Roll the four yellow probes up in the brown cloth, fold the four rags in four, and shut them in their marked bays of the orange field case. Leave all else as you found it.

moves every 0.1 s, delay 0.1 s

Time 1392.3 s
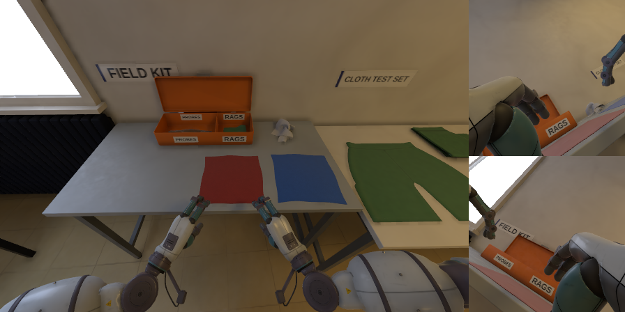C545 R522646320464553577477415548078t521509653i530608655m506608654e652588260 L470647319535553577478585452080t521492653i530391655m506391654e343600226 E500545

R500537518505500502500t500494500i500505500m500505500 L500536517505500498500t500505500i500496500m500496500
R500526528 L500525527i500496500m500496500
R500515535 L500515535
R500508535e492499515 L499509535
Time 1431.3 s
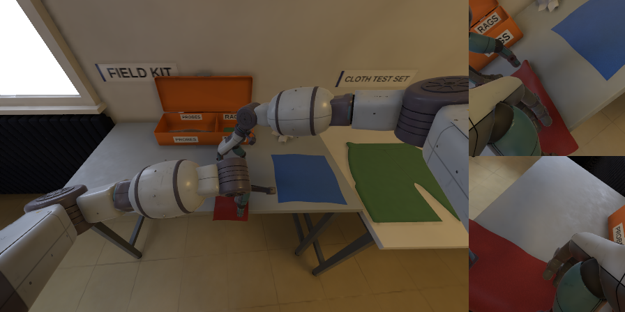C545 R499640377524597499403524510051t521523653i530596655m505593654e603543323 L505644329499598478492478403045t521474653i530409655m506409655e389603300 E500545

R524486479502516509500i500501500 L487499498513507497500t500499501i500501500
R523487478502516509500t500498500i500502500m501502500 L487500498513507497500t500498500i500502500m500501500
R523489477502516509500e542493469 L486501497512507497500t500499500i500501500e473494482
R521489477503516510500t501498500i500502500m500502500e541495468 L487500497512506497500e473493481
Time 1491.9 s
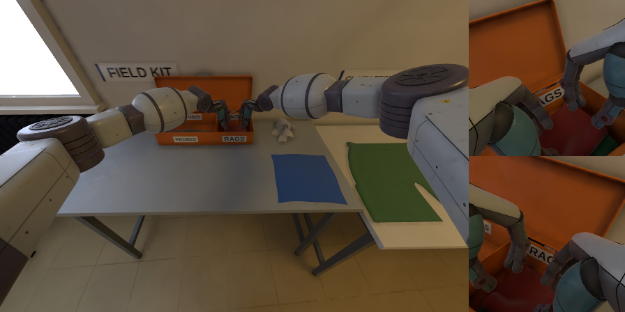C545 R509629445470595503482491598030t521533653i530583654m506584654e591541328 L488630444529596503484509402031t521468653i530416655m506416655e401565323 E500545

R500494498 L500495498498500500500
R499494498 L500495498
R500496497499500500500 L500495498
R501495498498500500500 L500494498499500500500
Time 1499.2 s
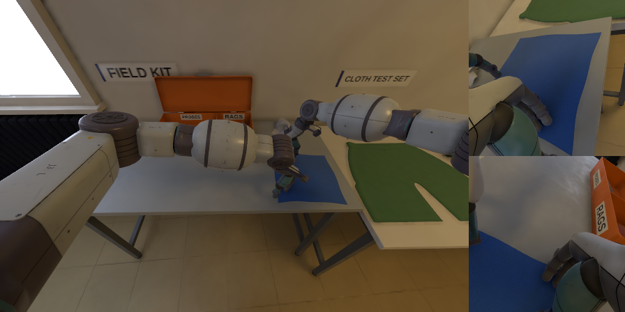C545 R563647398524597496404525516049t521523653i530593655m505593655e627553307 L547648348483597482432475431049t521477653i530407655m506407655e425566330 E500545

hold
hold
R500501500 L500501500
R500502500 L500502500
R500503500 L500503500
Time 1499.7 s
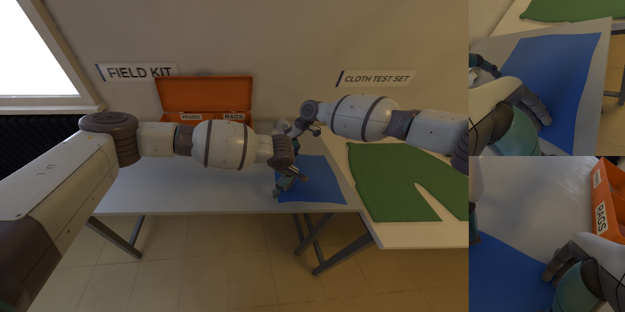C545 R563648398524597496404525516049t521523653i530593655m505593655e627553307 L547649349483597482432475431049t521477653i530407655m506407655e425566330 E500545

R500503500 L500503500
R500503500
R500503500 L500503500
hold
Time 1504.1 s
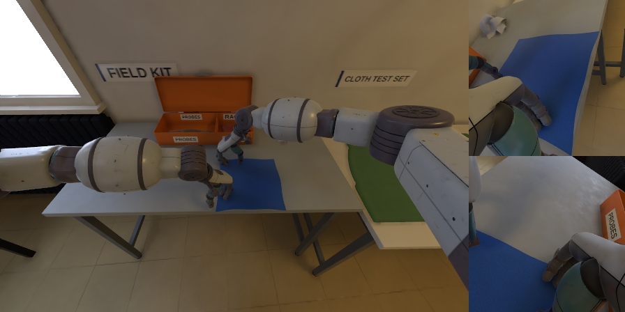C545 R494649388524597497404524513049t521523653i530593655m506593655e594559326 L481649338483597483434476429049t521477653i530407654m506406655e363564298 E500545

R477503490 L478502490
R477503490 L478502490
R478503489 L479502489
R480503488500499500500 L481502488499499501500i500499501
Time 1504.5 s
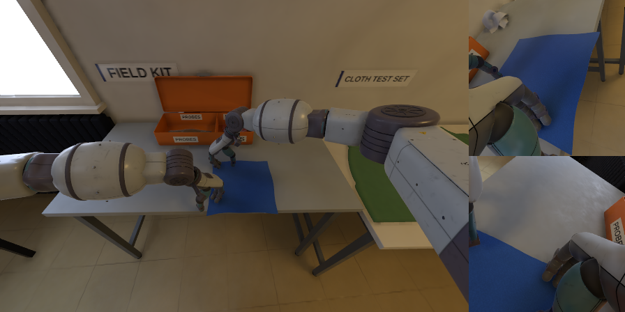C545 R486649384524597497404524512049t521523653i530593655m506593655e590560327 L473649335484597483435476428049t521477653i530407654m506407655e357563292 E500545

R483503488m500500499 L483502489
R486503491 L487503491
R490503494 L490503494
R494503496i500504500 L494503496i501499500
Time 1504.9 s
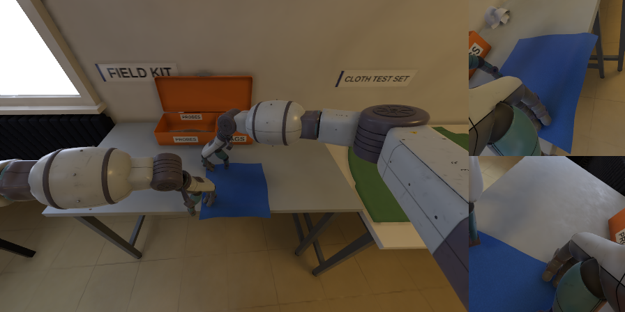C545 R479649380524597497404524512049t521523653i530593655m506593654e587560328 L466649330484597483435476428049t521477653i530407655m506406655e351562286 E500545

R497503498m500500501
hold
hold
hold
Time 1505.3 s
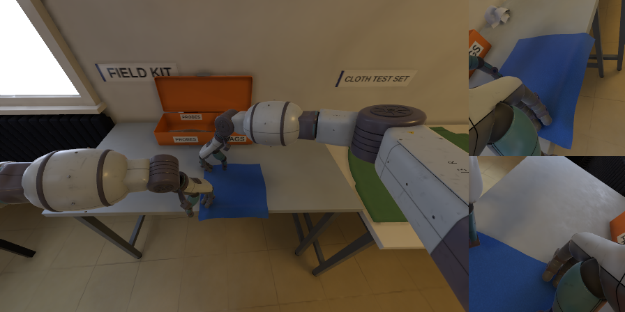C545 R478649379524597497404524512049t521523653i530593654m506593655e586561328 L465649329484597482435476428050t521477653i530407654m506406655e350562284 E500545

Li500499500
hold
L499503499
R501502498 L499502498
L499502497
R501503497m500501500 L500502497
R501503497 L500502497i499499501
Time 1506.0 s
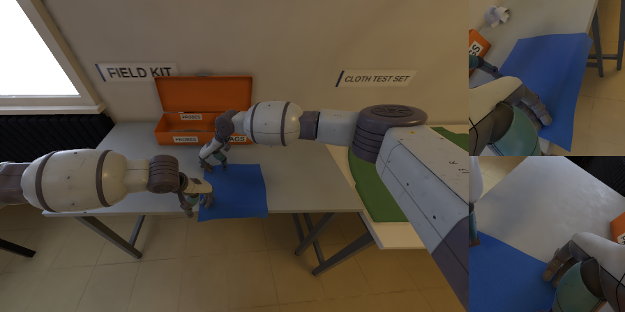C545 R478649378524597497404524512050t521523653i530594654m506593655e586560328 L465649329483597482435476428050t521477653i530407654m506406655e350562284 E500545

R501503497 L500503497
R501503498i500502501
hold
Ri500501501m500499500 L499503499i501499500
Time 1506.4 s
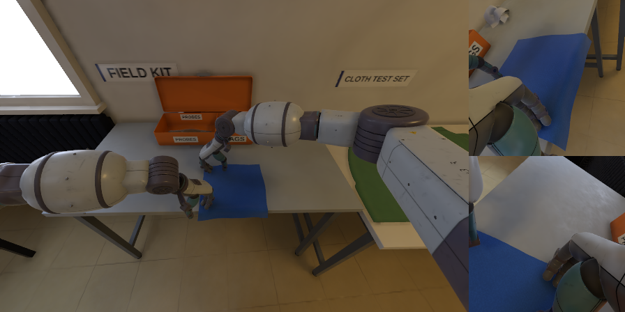C545 R478649378523597497404524512051t521523653i529595655m506594655e587560328 L465649328484597482435476428049t521477653i529407655m506406655e350562284 E500545

hold
Ri501501500
Ri501501500
hold
R501501499i501500500 L500501500i501500500m500501500
R502496499500501499500 L500498500500499500500
R503489499500502500500 L501492501500498499500t500498500i500502500m500503500
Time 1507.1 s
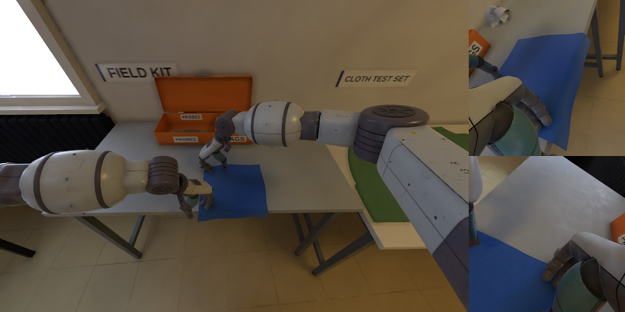C545 R478648378523597497404524512050t521523653i530594655m506593655e587560328 L465649328483597482435476428049t521477653i530407655m506407655e350562284 E500545

R505479498500504501500i500499500 L501485502502497498500t501496500i499503500m500501500
R512476495501506502500t500498500i499500500m500502500 L502484502504496497500t500499500i499501500m500501500
R524479488502510505500e539486487 L502489500508495495500t500498500i500502500m500501500
R533484482502513507500t500497500i500502500m500502500e552489479 L503495499510494493500t500494499i500505499m500503499
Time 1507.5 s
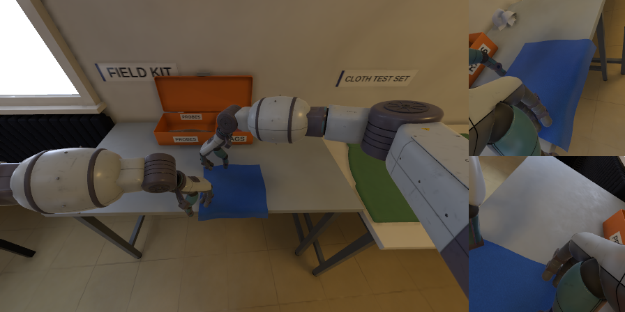C545 R480641376522597497404522517050t521523653i530594655m506593655e592557326 L466644328487598484438480424045t521474653i530409655m506409655e349561282 E500545

R538486480503515508500e557493473 L503498497511495492500t500501500i500501500m500501500
R537487479503515509500t500498500i500502500m500502500e556496470 L503499498512495492500t500501500m500501500
R537488479503514509500e554498467 L502500498512495492500
R537489478502514509500t500498500i500502500m500502500e551500464 L502500498512495492500i500501500
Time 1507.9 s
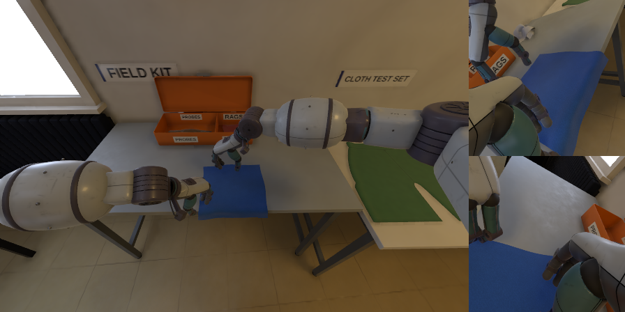C545 R494635369511599498408511537055t521520653i530596655m506596655e614553317 L467643329498600499443498418042t521473653i530411655m506410654e344564274 E500545

R536488478503514509500m500502500 L502500499512495492500t500496500i500503500m500501500
R534493476504514509500t500498500i500502500 L503501497512495492500t500501500i500501500m500499500
R529499473507513509500t500498500i500502500m500502500 L503502496513496492500t500500501i500499500m500501500
R523504469509512510500 L502502493513496492500t500501500m500500501
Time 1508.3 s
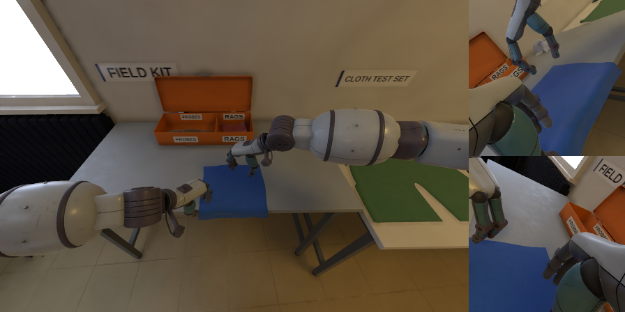C545 R508631360498600503417497555059t521518653i530598655m506598655e635554300 L468642329508598515449517416039t521472653i530413655m506411654e341569266 E500545

R519507468510511511500t500498500i500502500m500502500 L501504491513496492500m500501500
R517507468511511511500 L501504489513497493500t500501500i500499500m500499500
R517509468511511511500t501498500i500502500m500502500e527527448 L502505488514497493500t500501500
R517509468512511511500t501498500e523519451 L502504489514497493500t500501500i500499500
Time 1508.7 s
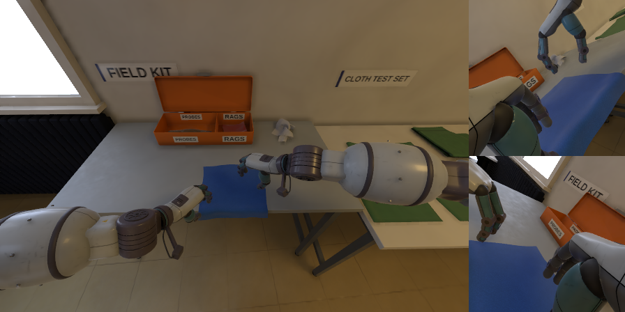C545 R516632349485597518429477567063t521516653i530600655m505600655e649565280 L469643326517593533456537418041t521473653i530411655m506411655e339575257 E500545

R517509468511511510500t500497500i500502500m500502500e520514455 L501505488513497493500t500501500
R515510469511510510500t500498500e516513459 L501506489513498494500t500501500i500499500m500499500
R512511471511509509500t500497500i500502500m500502500e512515463 L501506490513498494500t500501500i500499500
R510513472511508509500t500499500i500501500m500501500e508519464 L501506491512498494500
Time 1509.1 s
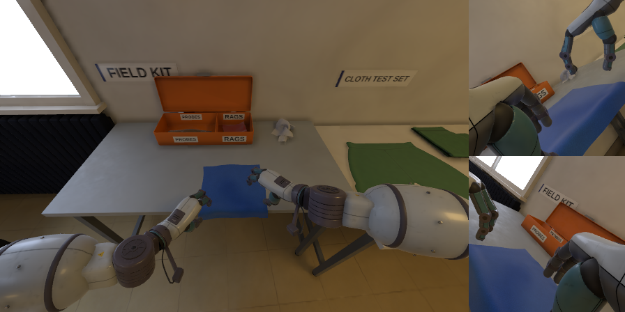C545 R523634337475590536445456571068t521514653i530602655m505602655e658572261 L470644322524583550463555425044t521474653i530410655m506410655e339582249 E500545

R506515472512507508500t500497500i500503500m500503500e504524466 L501509491511498494500t500503500i500497500m500497500
R504517472514507508500e500527470 L501511492512498495500t500503500
R501519470515506508500t500497500i500503500m500503500 L500513493513499494500
R501522468515507508500t500497500i500503500m500503500 L500516493513499494500t500505500i500496500m500496500e507519495
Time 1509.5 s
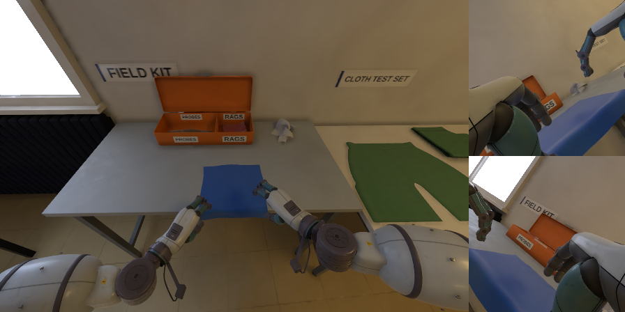C545 R526639325468576556461435566074t521511653i530605655m505605655e660583245 L471647318529570565471571436049t521477653i530407655m506407655e340590243 E500545

R500525474516506508500 L499518494514499494500t500503500i500498500m500498500
R499531484517505509500t500497500i500503500m500503500 L500519494514500494500t500505500i500495500m500495500
R499535495516503508500t500497500 L500521497513500494500t501502500i500498500m500499500
R498535504514501507500t500496500i500503500m500503500e481534503 L500521503511500495500t501504500i500496500m500496500
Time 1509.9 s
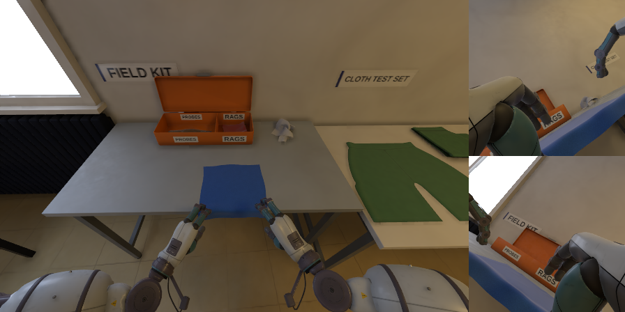C545 R526646317465560572473420554079t521508653i530608655m505608655e657592239 L471652316534556575477583449056t521480653i530404655m506404655e343596241 E500545

R497530508511501505500e482527507 L500519505508500496500t500502500i500498500m500498500
R497523507508500503500i500502500m500502500 L500514506506500498500t500505500i500495500m500495500
R498514504504500502500 L500509504t500507500i500493500m500493500
L501505501501500499500t500510500i500491500m500491500
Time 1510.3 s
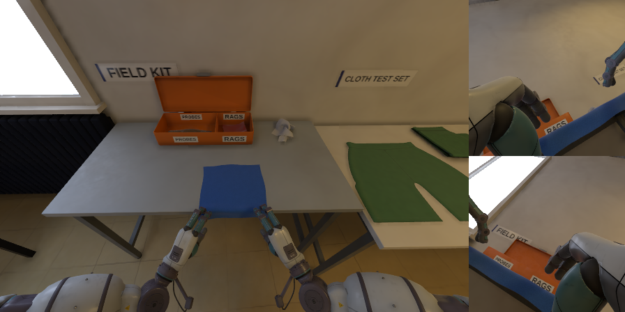C545 R525658319461543581480410539086t521505653i530611655m505611655e650605240 L471659318538543582482590461066t521485653i530398655m506398655e348604242 E500545

L500501500t500509500i500491500m500491500
R501500500 Lt500506500
hold
hold
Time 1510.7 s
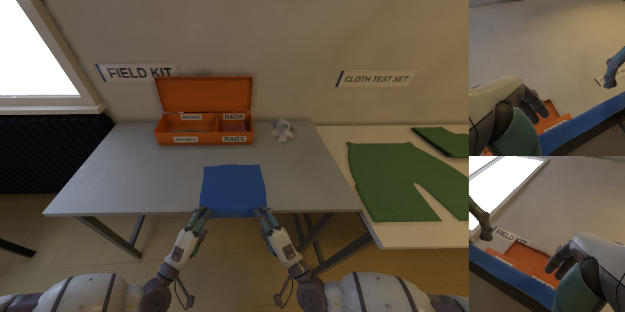C545 R525659320461543581481410539086t521504653i530611655m505611655e649605241 L471660318538543582482590461085t521495653i530389655m506389655e348604242 E500545

R500500502501500500500 L500500502
R500500505t500501500 L500500505501499500500t500499500i500501500m500501500
R500500507502500501500 L499500507502499500500
R500500507m500499500 L499500507
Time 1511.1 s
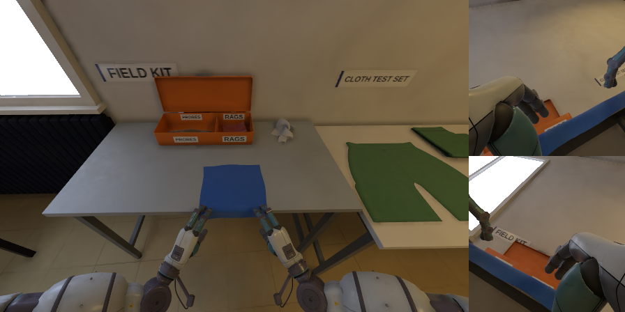C545 R525659320461542582481409538086t521505653i530611655m505611655e649605241 L471660319538542582482591461087t521495653i530388655m505388655e349605243 E500545

R500500506t500503500 L499500506501500499500i500501500
R500500506501501500500t500506501i500498500m501498500 L500500506501500499500t500499500m500501500
R500501505502501501500t500501500i500499500 L500500506502500500500t500497500i500501500
R500501505502500501500t500502500m500499500 L500500507502500500500t500493500i500503500m500502499
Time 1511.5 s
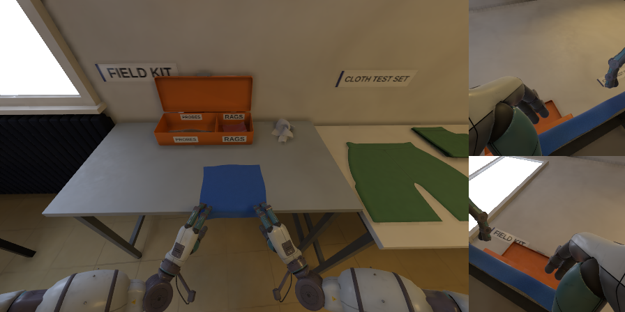C545 R525659323461541583482409536083t521508653i530611655m506610655e648606242 L471660322538540583483591463085t521495653i530389655m506389655e349605243 E500545

R500500506502500501500t500506500i500497500m500498500 L500500507t500499500i500501500m500501500
R500500507t500499500i500500499m500499500 L500500506501500499500m500501500
R500500506501500501500i500499500 L499500506501500499500
R500500506501500501500t500496500 L499500506t500501500i500501500
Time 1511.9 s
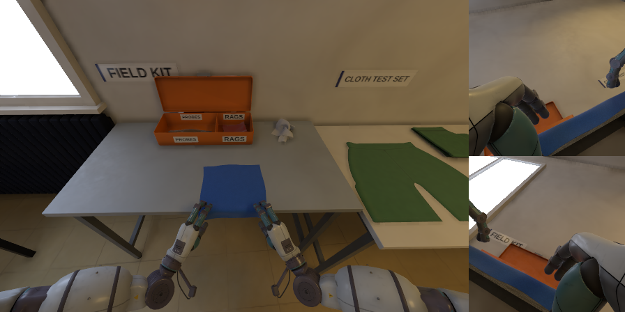C545 R525659326460538584483407534077t521511654i530609655m506609655e647607243 L471660324538538584484592465080t521492653i530391655m506391654e350606244 E500545

R500500506i500499500 L499500506502500500500
R500500506502500500500t500501500m500499500 L500500506t500499500m500501500
R500500506502500501500t500502500 L500500506501500499500
R500500506502500501500t501508500i500496500m500497500 L500500507501500499500i500501500m500502500e502501506
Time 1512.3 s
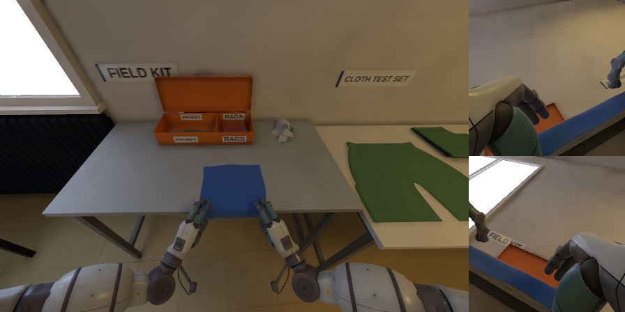C545 R525659328460536584484407532080t521508654i530608655m506609655e646608244 L471660327538536585484593467080t521492653i530392655m506391654e351607245 E500545

R500499506502500501500t500501500i500497500 L499500506502500499500t500498500m500501500e502501506
R501499506502500501500t500503500i500496500m500496500 L499499506t501491500i500505500m500503500
R501498505502500501500t500503500i500495500m500495500 L499498505502500499500t500497500i500502500
R501497503i500495500m500495500 L499498504502500499500t500496500i500504500m500505500
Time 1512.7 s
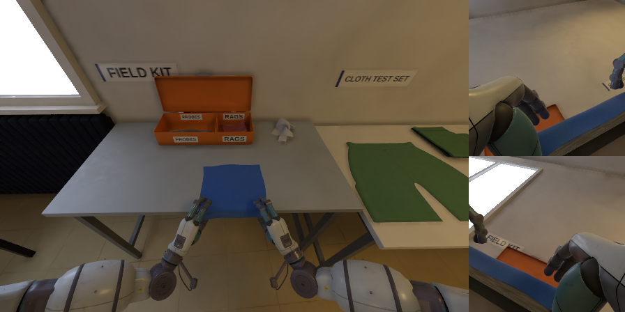C545 R525658330459533585486406529073t522512654i530605655m506605655e645609245 L470659329539534586485594469075t521489653i530394655m506393655e351607247 E500545

R501497499t500503500i500495500m500495500 L499498501t500496500i500505500m500505500
R501497496t500504500i500495500m500495500 L499497498t500496500i500506500m500506500
R500497494499500499500i500495500m500495500 L500496495499500501500t500497500i500505500m500505500
R500497494498500499500t500505500i500495500m500495500 L500496494t500496500i500505500m500505500
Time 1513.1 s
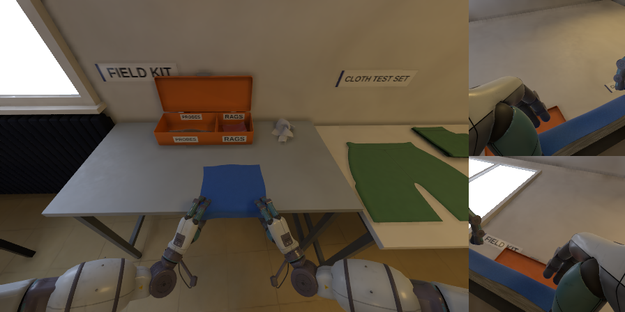C545 R525657330459532586486405529062t522516654i530598655m506599655e646608245 L470658330539532586486595471064t522483653i530400655m506399655e352607247 E500545

R500497494498500499500i500495500m500495500 L500497494498500501500i500505500m500505500
R500498494498500499500t500505500i500495500m500495500 L499498495498500501500t500495500i500505500m500505500
R500497495498500499500t500504500i500495500m500495500 L500497495497500501500i500505500m500505500
R500497495497500499500t500504500i500495500m500494500 L500497495t500495500i500506500m500505500
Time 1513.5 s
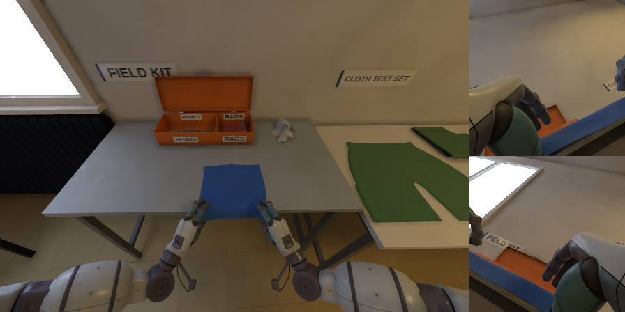C545 R525656328460535585484406531049t522522654i530591655m506591655e648606243 L470657328538535585485593468051t522479653i530407655m506407655e350604246 E500545

R500498496497500499500t500505500i500495500 L500497495498500501500i500506500m500505500
R500498497498500499500t500505500i500495500m500495500 L500498496498500501500t500496500i500506500m500505500
R500498499498500499500t500505500i500497500 L500498498497500501500t500496500m500505500
R500498499498500499500t500505500i500497500m500497500e503495503 L500498500497500501500t500496500i500504500m500505500
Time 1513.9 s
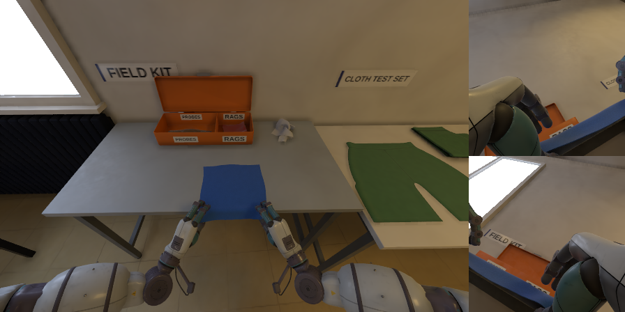C545 R525655326461538584483408534038t522527654i530585655m506586655e649605243 L470656326538538584484592465041t522475653i530413655m506412655e349603245 E500545

R500497500498500499500t500502500i500499500m500499500 L500497500498500501500t500495500
R501497500498500499500t500506498i500496499m500497499 L500498499498500501500t500495500i500504500m500504500
R501498500497500499500t499502500i500499500m500498500 L500498499498500501500t500495500
R500498499t499504500i500497500m500496500 L500498499498500501500t500495500i500503500m500503500
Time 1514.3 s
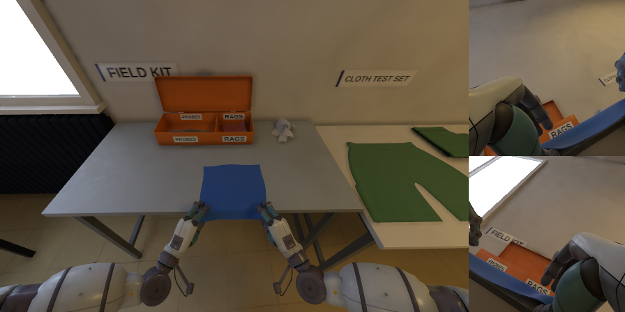C545 R525654326461541582482409537030t522532653i530582654m506583655e650603243 L470655325537542583482591462031t522469653i530418655m506418655e348602244 E500545

R500497499498500499500 L500497500498500501500t500499500m500501500
R500498499498500499500t500503499m500499499 L500497500497500501500t500494498i500505498m500503499
R500498500498500499500t501510498i500494499m500496499 L500497500497500501500t499499500i500502500m500502500
R500498500498500499500t500502500i500498500m500498500 L499498499498500501500t499499500i500499500m500499500
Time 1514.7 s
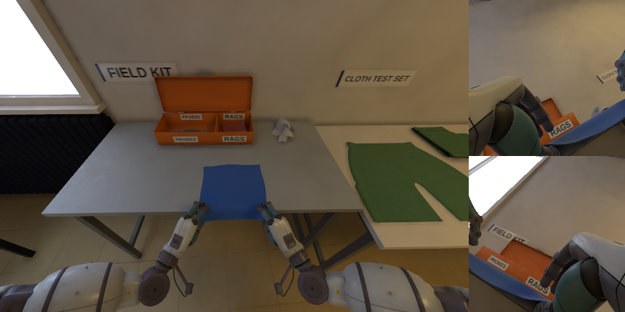C545 R525653326462545581481410540023t521536653i530579654m506579654e651602243 L470654325537545581481589459023t522464653i530422654m506420654e347600244 E500545

Rt500502500i500499500m499500500 L499499499499500501500t500494498i500503499m500502499
Rt501509498i500494498m500497499 L500500500t500499500i500501500m500501500
Rt500498500i500501500m500501500 Lt500500501i500499500m500500501
Rt500504499i500498500m500498500 Lt501493499i500504499m500502500
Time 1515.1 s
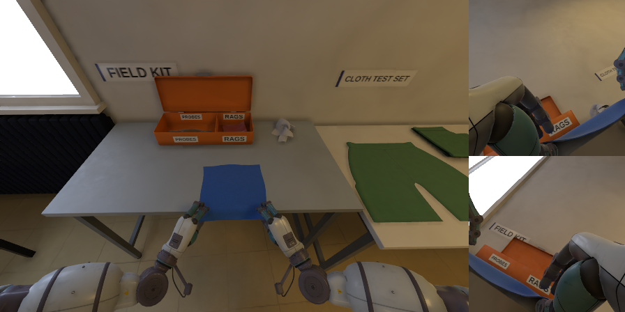C545 R525653326462546580480411542013t522542652i530575654m506577654e651601243 L470654325536547580480588457016t522460652i530424654m506422654e346599244 E500545

Rt499494502i500504502m500501501 Lt502482495i500511497m500506498
Ri500502501 Lt502479493i500513496m500508497
Lt499508502i500495502m500498501
Rt500499500 Lt498514504i500491503
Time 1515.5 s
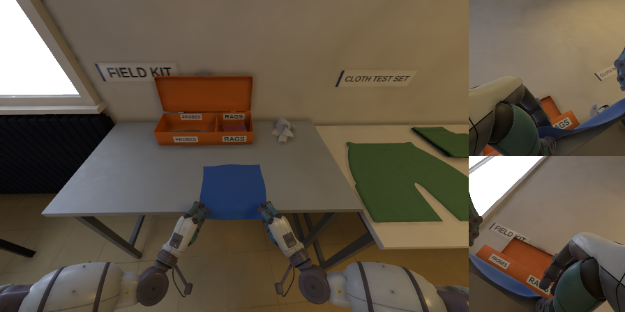C545 R525653326462546580480411542016t521540653i530577655m506577654e651601243 L470654325536547580480588457000t523449650i530430652m506427653e346600244 E500545

Lt499515504i500491503
Lt500505501i500497500
Lt501500500i500501500
Lt500498500
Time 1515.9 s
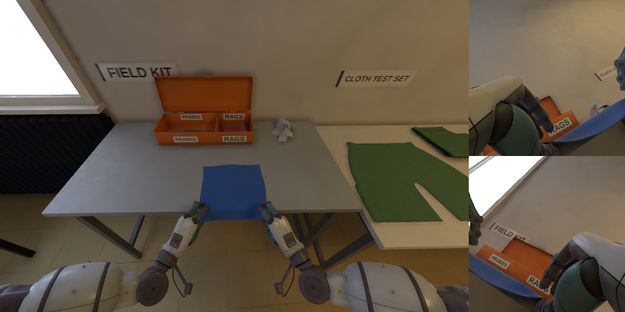C545 R525653326462546580480411542017t521539653i530577655m506577654e651601243 L470654325536547580480588457019t522462653i530423655m506423655e346600244 E500545

Rt500501500i500498500m500499500 Lt500497500i500502500m500502500
Rt500503499i500497499 Lt500495499i500502499
Rt500499500i500499500m499500500 L500499500t500499500i500501500m500501500
R500499500t500502500i500498500m500498500 Lt500499500i500501500m500501500
Rt500505499i500497499m500498499 Lt501492498i500506499m500503499
Rt501514496i500491497m501495498 Lt500498500i500502500m500502500
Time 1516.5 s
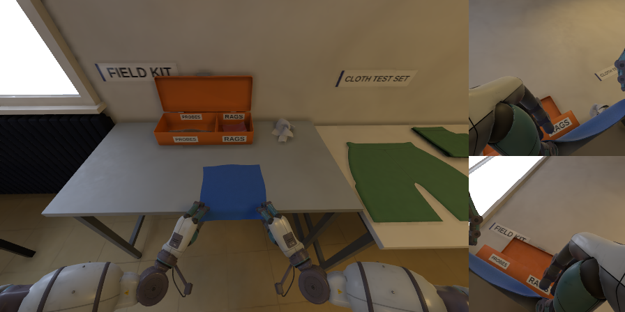C545 R525653326462546580480411542015t521540653i530575655m506576654e651601242 L470654325536547580480588457014t522459653i530424655m506425655e346599244 E500545

Rt500499500i500500501m500499500 Lt500495499i500504499m500502499
Rt500499501i500501501 Lt499503501i500498500m500499500
Rt499492502i500504501m500502501
Rt500498501i500499500m500500501 Li500498501m500499501
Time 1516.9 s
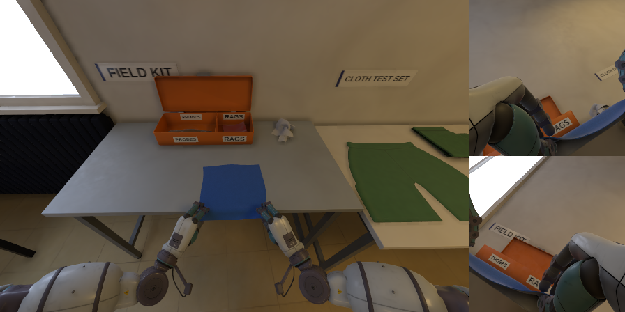C545 R525652326462546580480411542007t522545652i530572654m506573654e651601242 L470654325536547580480588457007t522455653i530428654m506427654e346599244 E500545

Rt501505499i500495499m500498500 Lt500499500i500501500m500502500
Rt500501500i500499500m500499500 L500499500t500496499i500501500m500501500
Rt500503500i500499500m500498500 Lt500499500i501500500
R500499499t500497501i500502501m500500501 Lt500499500i500501500m500501500
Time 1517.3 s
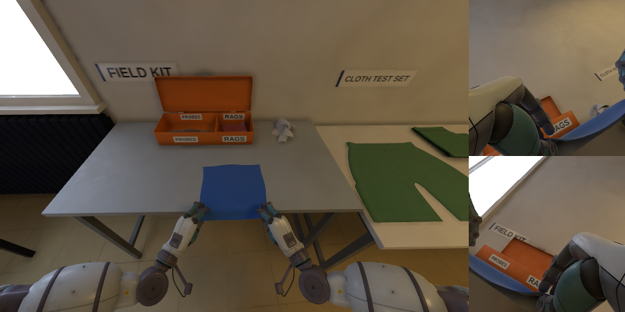C545 R525653326462546580480411542005t522546652i530569654m506573654e651601242 L470654325536547580480588457008t521456653i530427654m506427654e346599244 E500545

Rt500499500m500499500 Lt501493498i500505499m500503499
Rt500506499i500495499m500497499 Lt500499500i500501500m500502500
Rt500501501i500499500m500498500 Lm500500501
Rt500502499i500498499m500498499 Lt500494498i500504498m500502499
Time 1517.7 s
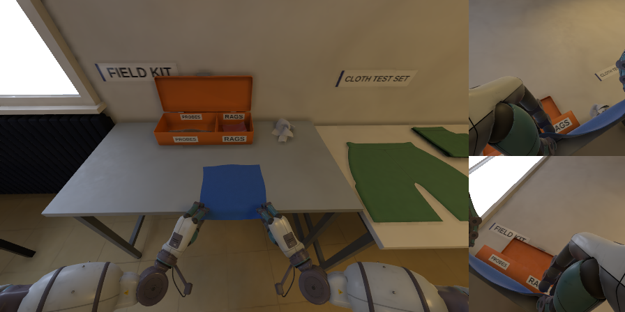C545 R525652325462546580480411542005t522545652i530570654m506571654e651601242 L470654325536547580480588457001t522451652i530430654m506429654e346599244 E500545

Rt501508497i500494498m500496498 Lt501485495i499510497m500505498
Rt502517494i499488496m500493497 L500499500t500503501i500497501m500500501
R500499500t502520493i499486495m500493497 Lm500502501
Lm500503501
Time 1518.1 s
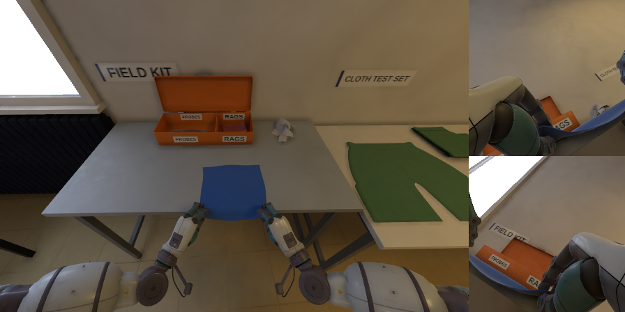C545 R525652325462546580480411542000t522547652i530567654m506569653e651601242 L470654325536547580480588457000t521450652i530431654m506431654e346599244 E500545

Lt500503501m500505500
Rt503521492m501493497 Lm500505500
Lm500505500
Lt501492498i500505499m500502499
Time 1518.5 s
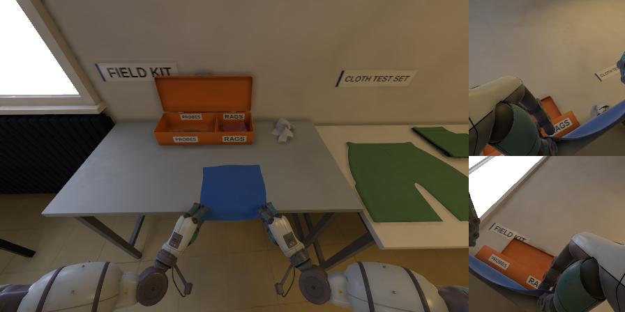C545 R525652325462546580480411542000t521547652i529567654m506569654e652601242 L470653325536547580480588457003t521455653i530427655m506436655e346599244 E500545

Lt502483494i499511496m500503497
Lt502476491i499515494m501506496
hold
hold
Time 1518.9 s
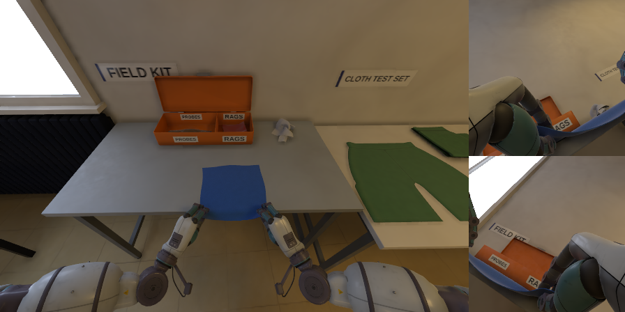C545 R525652325462546580480411542000t522547652i529567654m506569654e652601242 L470653325536547580480588457000t522449652i529431653m506438653e346599244 E500545

R500499501498500500500 L500499500499500500500m500506497
R500497502496500500500 L500497501497500500500
R500495503494500499500 L500494503494500500500
R500493504493500499500 L499493504492500500500
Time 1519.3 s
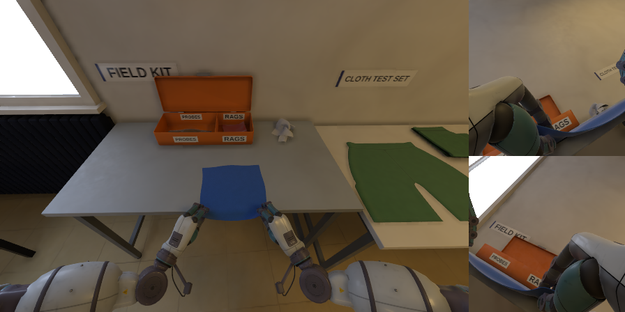C545 R526651326462549579480413545000t522547652i529567654m506568654e652600242 L470653325536550579480587455000t522449652i529431653m506438653e345599244 E500545

R500491505491500500500 L499491505490500500500t501483494i500510497m501504498
R500490506489500500500 L499490505489500500500t501487495i500508497m501503498e493484504
R500489507488500499500 L500488506488501500500t501486495i500509497m500504498
R500489507488500499500 L500489507488501500500t501483493i500511496m500505497
